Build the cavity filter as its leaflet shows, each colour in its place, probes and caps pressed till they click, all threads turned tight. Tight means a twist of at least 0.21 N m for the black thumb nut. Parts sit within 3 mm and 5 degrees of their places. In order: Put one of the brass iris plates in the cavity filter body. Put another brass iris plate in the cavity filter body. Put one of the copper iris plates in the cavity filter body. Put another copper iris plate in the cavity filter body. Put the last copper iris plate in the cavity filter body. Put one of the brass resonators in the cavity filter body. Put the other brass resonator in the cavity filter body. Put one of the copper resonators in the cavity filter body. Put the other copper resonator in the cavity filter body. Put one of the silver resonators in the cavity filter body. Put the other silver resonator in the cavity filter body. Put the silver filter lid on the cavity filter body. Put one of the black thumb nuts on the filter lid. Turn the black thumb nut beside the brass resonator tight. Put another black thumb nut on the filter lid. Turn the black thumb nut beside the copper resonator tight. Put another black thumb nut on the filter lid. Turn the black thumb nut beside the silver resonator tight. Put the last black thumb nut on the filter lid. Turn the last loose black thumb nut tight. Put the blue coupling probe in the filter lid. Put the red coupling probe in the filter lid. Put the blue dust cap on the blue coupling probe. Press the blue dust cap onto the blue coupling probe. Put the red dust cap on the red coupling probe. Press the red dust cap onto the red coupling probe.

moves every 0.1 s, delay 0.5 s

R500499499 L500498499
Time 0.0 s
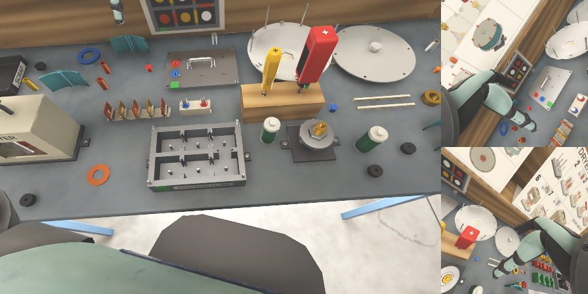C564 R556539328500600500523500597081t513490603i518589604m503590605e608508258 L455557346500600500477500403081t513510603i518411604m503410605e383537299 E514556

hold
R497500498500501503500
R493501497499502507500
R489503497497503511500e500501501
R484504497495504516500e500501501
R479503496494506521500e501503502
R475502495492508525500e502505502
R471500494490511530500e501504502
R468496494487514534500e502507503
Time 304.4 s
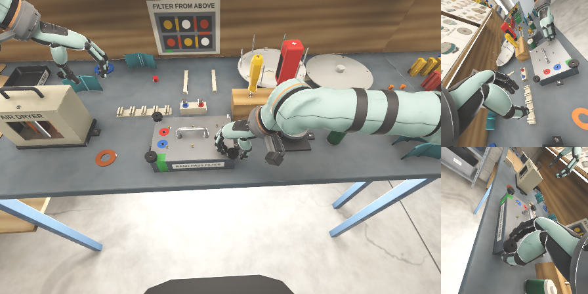C554 R503611324500600500408501540035t513515604i520563605m505563605e596560298 L424577352500600499413499451040t513487605i520434605m505434605e377544276 E497546

hold
Rt500503500i500498500m500497500
Rt500505500i500496500m500495500
hold
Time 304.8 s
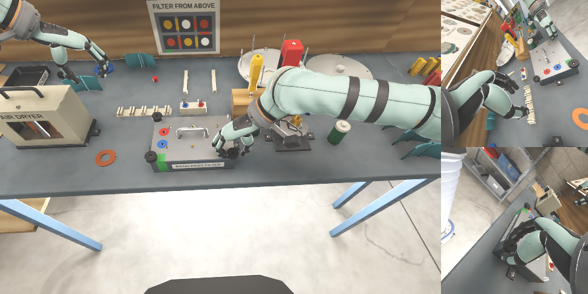C554 R503611324500600499400500496035t513515604i520563605m505563605e593561299 L424577352500600499413499451040t513487605i520434605m505434605e376544276 E497546

Rt500504500i500496500m500495500
Rt500503500i500496500m500495500
Rt500503500i500496500m500495500
Rt500499500i500496500m500497500
Ri500498500m501500500
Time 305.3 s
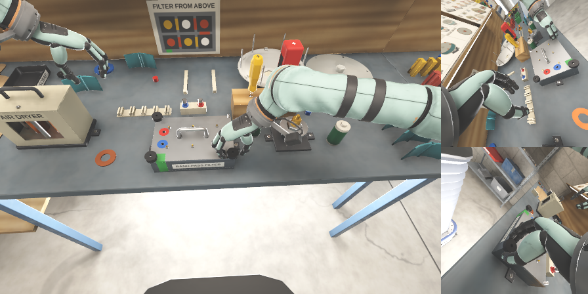C554 R503611325500600500400500494031t513517604i520561605m505561605e593561299 L424577352500600499413499451040t513487605i520434605m505434605e376544276 E497546

Rt501507498i500498499m500496498
Rt501516496i499494498m500493497
Rt501518495i499493498m500491496
Rt501513497i499494499m500493498
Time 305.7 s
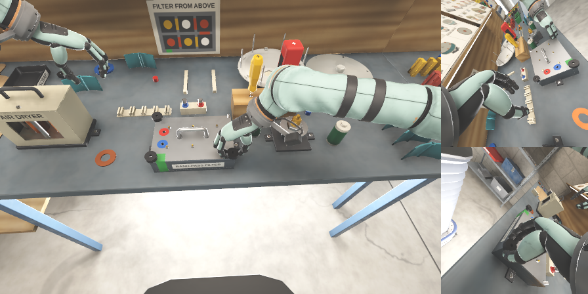C554 R503611325500600500400500494023t513520604i520556605m505556606e593561299 L424577352500600499413499451040t513487605i520434605m505434605e377544276 E497546

R501498498
hold
Rt501513497i499493498m500492497
R501499498500502500500t501517495i499492497m500491496
R501499499500514500500t502519494i499491497m499490496
R501499499500526500500
R501498498501531500500
R501498498501532500500
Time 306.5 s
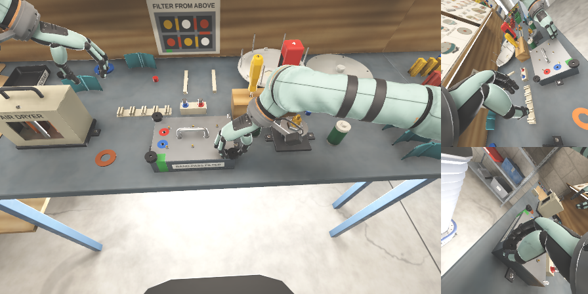C554 R503611324500600500400500494021t513522604i520556605m505555605e593561299 L424577352500600499413499451040t513487605i520434605m505434605e377544275 E497546

R501499499500533500500t507518495m500490496e499503500
R501498500500533500500t510517495
R501498499500533500500
R501499499500533500500
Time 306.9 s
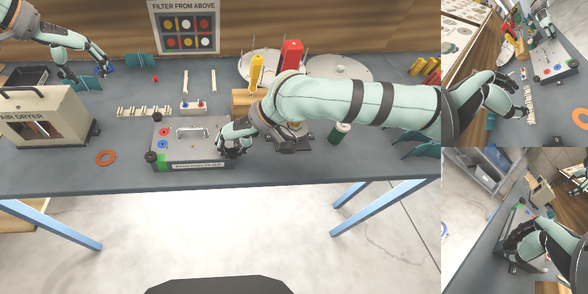C554 R503611325500600500402500521019t509523604i521555605m505555605e595559298 L424577352500600499413499451040t513487605i520434605m505434605e376544276 E497546

R501498499500533500500t513517495
R501498498500534500500
R500498498500534500500t515518495i497492498
R499498497500531500500t516517495i497490497m500493497
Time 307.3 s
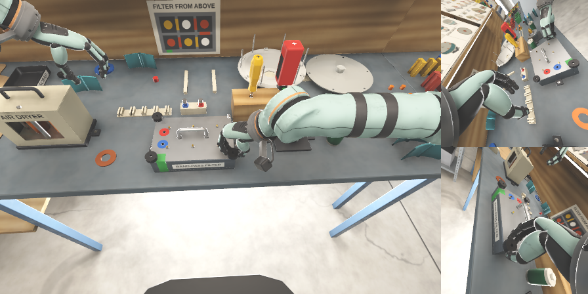C554 R503611325500600500424500565018t506524603i521554604m505555605e595559298 L424577352500600499413499451040t513487605i520434605m505434605e377545276 E497546

R497498496500519499500
hold
hold
Rt515517494i498489496
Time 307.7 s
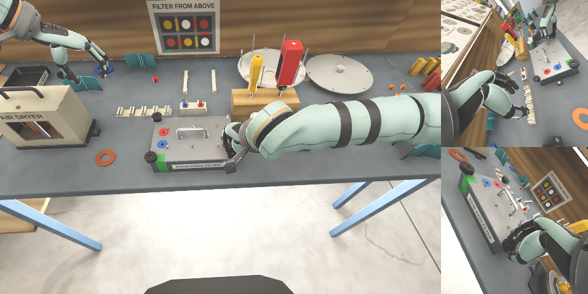C554 R504611325500600500465500594016t505525603i521555605m505552604e588560302 L424577352500600499413499451040t513487605i520434605m505434605e376544275 E497546

R499498499500500500500
hold
hold
hold
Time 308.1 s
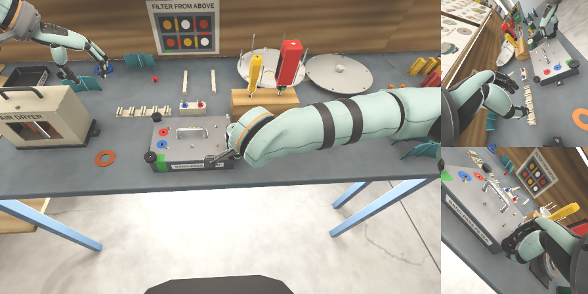C554 R504611325500600501487500599016t508525603i520555605m505553604e581558305 L424577352499600499413499451040t513487605i520434605m505434605e376544275 E497546

Rt512515495i498490497m500495498
Rt505506499i499496499m500498499
Rt500499500i500501500m500501500
hold
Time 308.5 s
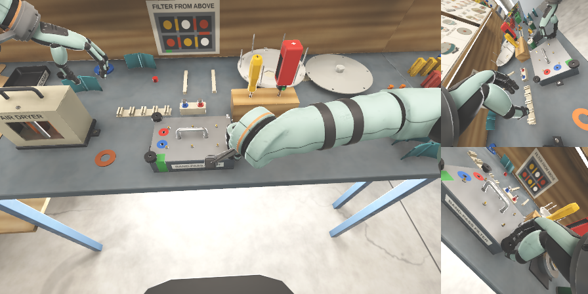C554 R504611325500600501486499599016t509525604i520555605m505552604e581559305 L424577352500600499413499451040t513487605i520434605m505434605e376544276 E497546

R499499498t501499500i500502500m500502500
Rt501499500i500503500m500502500
Rt502496500i500505500m500505500
Rt504490500i500509500m500511500
Rt505490500i500507500
Rt503494500i499504500
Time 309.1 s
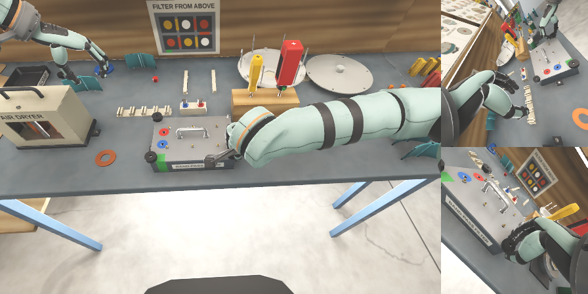C554 R504611325500600501487499599020t507522604i521556605m505554604e581559305 L424577352500600499413499451040t513487605i520434605m505434605e376545276 E497546

Rm500502501
hold
R501498499500499500500t501503501i500499501
R500498498499486500500
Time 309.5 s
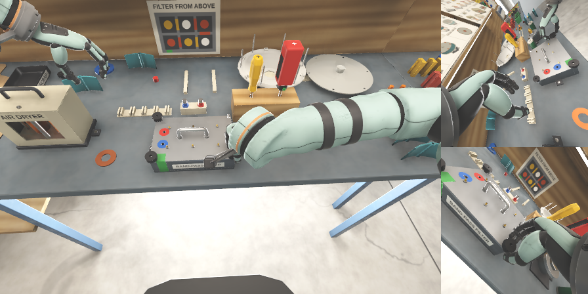C554 R504611325500600501487499599033t510516604i521563605m505561605e581559305 L424577352500600499413499451040t513487605i520434605m505434605e377545276 E497546

R499499498499469500500t501509499i500496500m500496499
R500499498500460501500t500502500i500499500m500499500
R501499498500457501500i500499500m500499500
R501498499500457501500t500497501
R500498500500459501500t500498500
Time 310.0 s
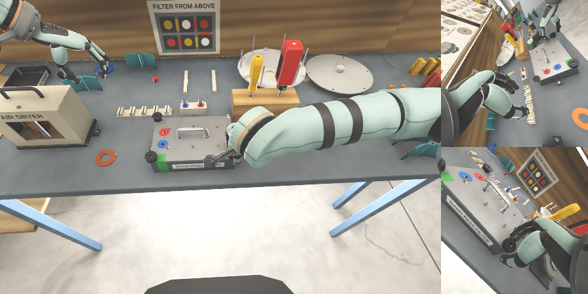C554 R504611325500600500486500599040t512513604i520565605m505565605e582559305 L424577352500600499413499451040t513487605i520434605m505434605e377545276 E497546

R500498500500473501500
R500498500500490501500
hold
Rt500501500i500497500m500498500
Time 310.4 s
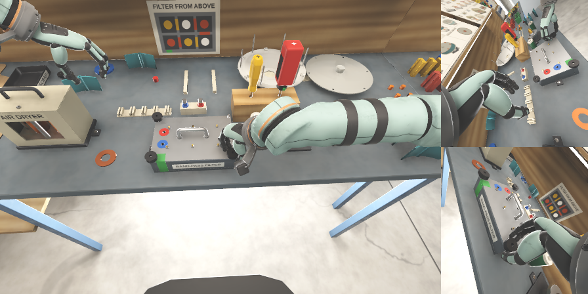C554 R503611324501600499436501577034t513517604i520563606m505564605e592560300 L424577352500600499413499451040t513487605i520434605m505434605e376545276 E497546

Rt500505500i500494500m500495500
Ri500494500
Ri500493500m501495500
Rt500504500i500493500m501495500
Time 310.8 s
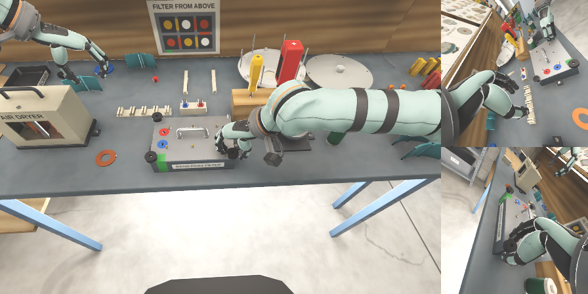C554 R503611325500600500411500545035t513516604i520563606m505564605e596559298 L424577352500600499413499451040t513487605i520434605m505434605e377545276 E497546

Ri500493500m500495500
Rt500499500i500499499m500495500
Rt500505499i499495498m500498499
Rt501513497i499491497m500495498
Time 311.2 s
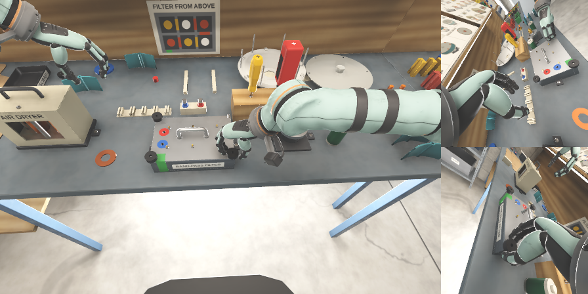C554 R503611325500600500411500545028t513519604i520559606m505560605e596559298 L424577352500600499413499451040t513487605i520434605m505434605e376545276 E497546

Rt502519495i498489497m499493497
Rt501514497i499491498m499494498
Rt502514496i498490497
hold
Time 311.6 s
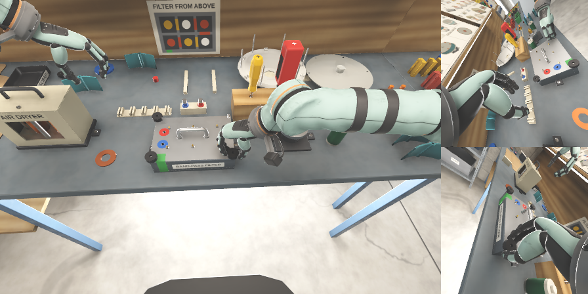C554 R503611325500600500411500545023t513520605i520555606m505555606e596559298 L424577352500600499413499451040t513487605i520434605m505434605e377545276 E497546

hold
R501499498500514500500
R501499499500529500500
R501498499500533500500t503514496m500493497
R501498499501534500500t505517496i498489497m500492497
R502499500501534499500t505518495i498489497m500489496
R503499501500535499500m500488495
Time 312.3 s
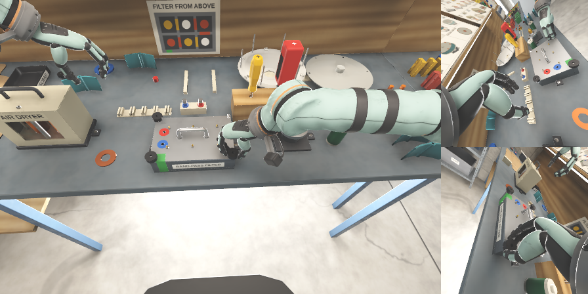C554 R503611325500600499412500548020t512522604i520554606m505555605e596559298 L424577352500600499413499451040t513487605i520434605m505434605e377545276 E497546

R503499501500535500500t507518494
R504499500501532500500t510518494m499487494
R505498500501520499500
R505498500500508499500t513518494m497485494
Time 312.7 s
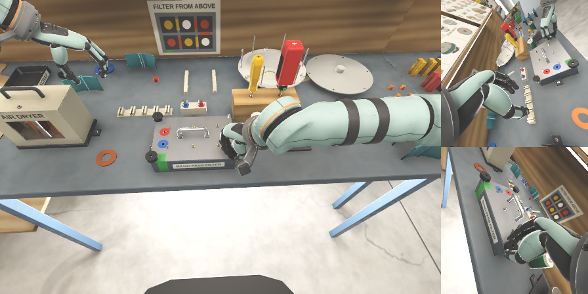C554 R503611324500600500446500584019t510523604i520552605m505557606e592560301 L424577352500600499413500451040t513487605i520434605m505434605e377545276 E497546

hold
Rt514518494
R505499500500503499500
R505499500500512499500t514518494
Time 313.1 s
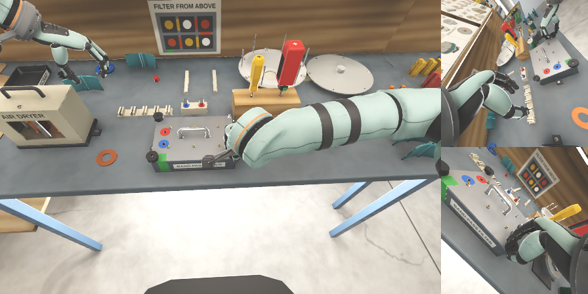C554 R503611324499600500490500599017t506524603i521550605m507558606e582559306 L424577352500600499413500451040t513487605i520434605m505434605e378545276 E497546

R504498500500520500500t511514496i498493497m500489496
R504498500500516500500t504505499i499497499m500497499
Rt500499500i499500500m500501500
Ri500502501m500502500
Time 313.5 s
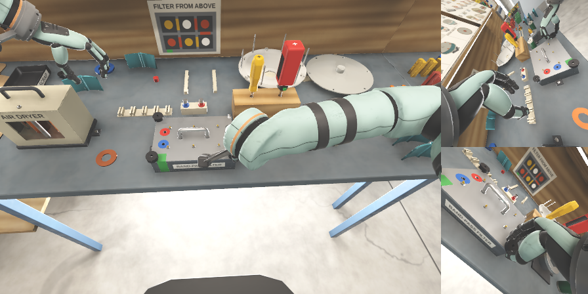C554 R503611324500600500493500600017t508524603i521550605m505558606e580558306 L424577352500600499413499451040t513487605i520434605m505434605e377544276 E497546

Rt496498500i499503500m500502500
Rt497498500i499503500m500502500
Rt499494500i500507499m500505500
Rt502490500i500514499m500508500
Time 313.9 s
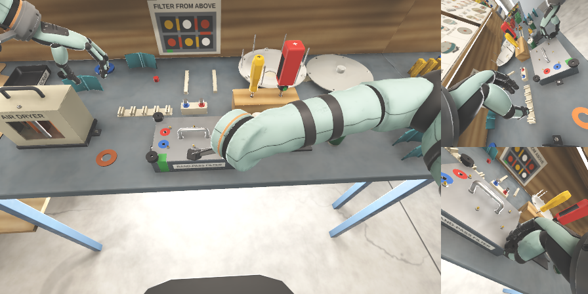C554 R503611324500600500513500599017t513524604i522550605m505558606e575556308 L424577352500600499413500451040t513487605i520434605m505434605e378544276 E497546

Rt503492500i499514498m500505499
Rt503496501i498508500
Rt502499500i498501500
Rt502500500i499498501
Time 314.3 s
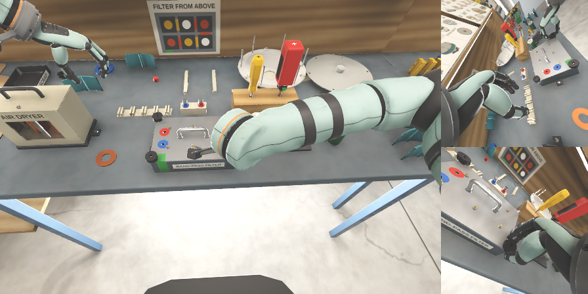C554 R503611325500600500514500599025t508521604i522555606m505560606e574555308 L424577352500600499413499451040t513487605i520434605m505434605e377544276 E497546

Rm501500500
hold
R501497499
R501492499
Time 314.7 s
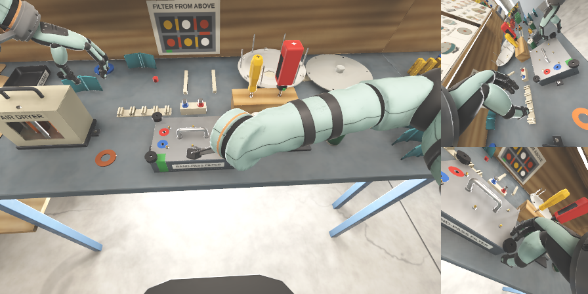C554 R503611325500600500514500599042t511513604i521568605m505566605e574555308 L424577352500600499413499451040t513487605i520434605m505434605e377545276 E497546

R501488499
R500488499
R500491498
R501495499
hold
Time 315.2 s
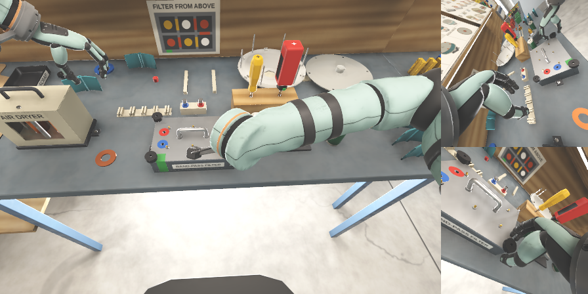C554 R503610325500600500514500599041t512513604i520566605m506566605e574555308 L424577352500600499413499451040t513487605i520434605m505434605e377545276 E497546

hold
R509488501 L509505494500494500500
R518476502 L517512490500488500500
R524466503 L521514487501486500500
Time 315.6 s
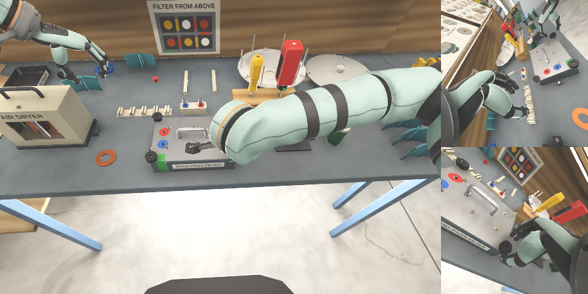C554 R503606325500600500514500599041t512513604i520566605m506566605e574552308 L424577352500600499413499451040t513487605i520434605m505434605e377545276 E497546

R529460505 L523515486501485500500
R531458506 L524517486500485500500
R531457506 L524517486500485499500
R531458506 L523517487501485499500
